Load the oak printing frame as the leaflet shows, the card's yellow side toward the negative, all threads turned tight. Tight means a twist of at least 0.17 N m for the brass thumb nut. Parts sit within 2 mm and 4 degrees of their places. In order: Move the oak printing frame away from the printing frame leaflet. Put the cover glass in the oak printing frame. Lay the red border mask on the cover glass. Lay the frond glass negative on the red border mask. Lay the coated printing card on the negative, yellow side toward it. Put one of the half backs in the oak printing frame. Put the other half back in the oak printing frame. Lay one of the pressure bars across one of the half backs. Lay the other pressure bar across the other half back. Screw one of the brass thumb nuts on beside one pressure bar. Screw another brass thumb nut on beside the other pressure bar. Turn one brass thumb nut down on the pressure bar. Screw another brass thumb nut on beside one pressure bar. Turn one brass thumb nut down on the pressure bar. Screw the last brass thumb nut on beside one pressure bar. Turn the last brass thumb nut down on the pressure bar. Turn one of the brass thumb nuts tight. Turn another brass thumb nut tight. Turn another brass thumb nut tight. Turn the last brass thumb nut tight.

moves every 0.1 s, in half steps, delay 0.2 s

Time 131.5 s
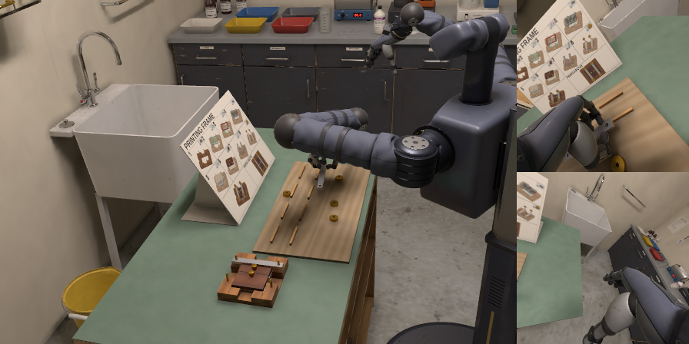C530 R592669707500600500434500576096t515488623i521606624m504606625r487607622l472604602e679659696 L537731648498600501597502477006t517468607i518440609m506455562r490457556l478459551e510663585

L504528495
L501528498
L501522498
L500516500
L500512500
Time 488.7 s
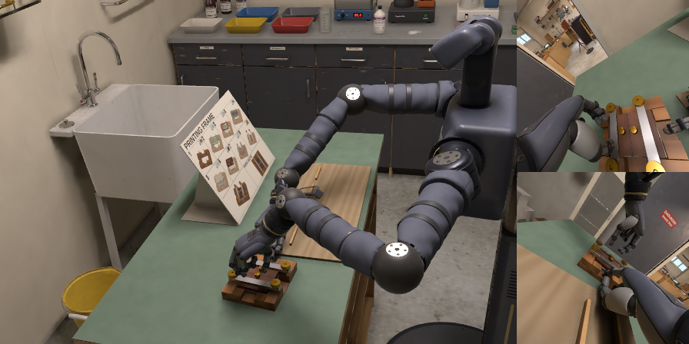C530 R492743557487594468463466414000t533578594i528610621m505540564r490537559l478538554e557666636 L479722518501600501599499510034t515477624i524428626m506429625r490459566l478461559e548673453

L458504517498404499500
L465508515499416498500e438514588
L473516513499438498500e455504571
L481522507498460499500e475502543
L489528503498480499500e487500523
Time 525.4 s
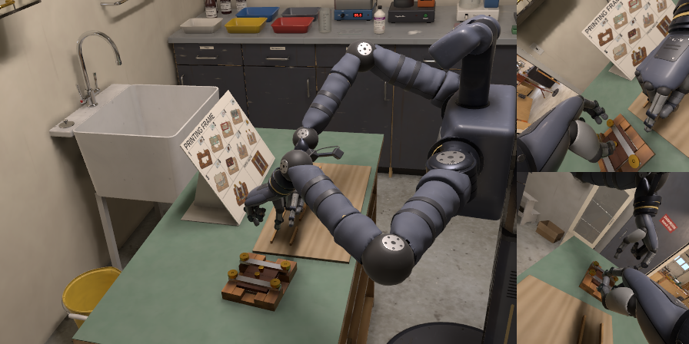C530 R508716563488596473463471412000t533578594i528610622m505540564r490537559l478538554e566636647 L490701537500600500583500444040t515481625i524426625m506426626r490460566l479461559e547668453

hold
hold
hold
hold
hold
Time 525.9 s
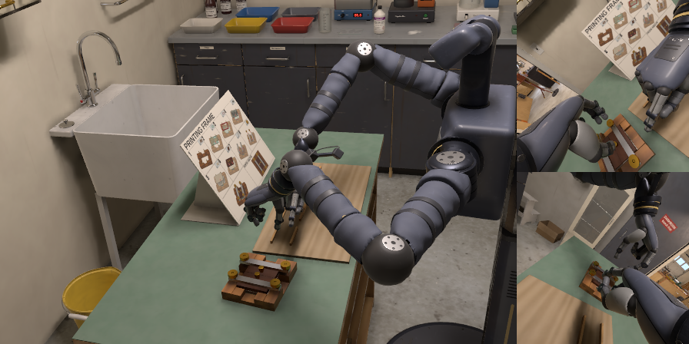C530 R508716563488596473463471412000t533578594i528610622m505540564r490537559l478538554e566636647 L490701537500600500583500444040t515481625i524426625m506426626r490460566l479461559e547668453

done
